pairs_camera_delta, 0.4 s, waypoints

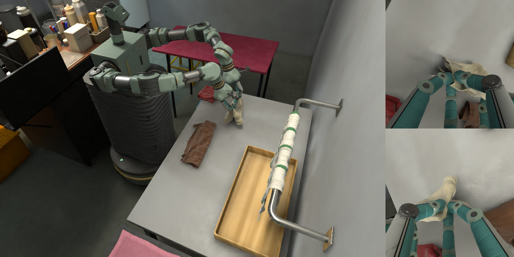R 193 -105 1268, 46 64 62, -88 42 22, 4, tips 0 -16 145, 2 -1 146, -12 4 146. L 236 -177 1331, 36 81 47, 49 26 -83, 4, tips 0 17 145, 3 2 147, -9 -2 147. Base. Camera 1769, -4 -68 -73

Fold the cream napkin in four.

R: position x=+3 y=+3 z=-3 rotation rx=+0.0 ry=+0.2 rz=+0.2 grip=-3 thumb thumb_x=+0 thumb_y=+8 thumb_z=-4 index index_x=-15 index_y=-7 index_z=-10 middle middle_x=+15 middle_y=-6 middle_z=-8 | L: position x=+4 y=+3 z=-3 rotation rx=+0.0 ry=+0.1 rz=+0.0 grip=+2 thumb thumb_x=+0 thumb_y=-8 thumb_z=-4 index index_x=-17 index_y=+6 index_z=-11 middle middle_x=+17 middle_y=+6 middle_z=-10 | base forward=-3 left=-1 turn_left=+0.1
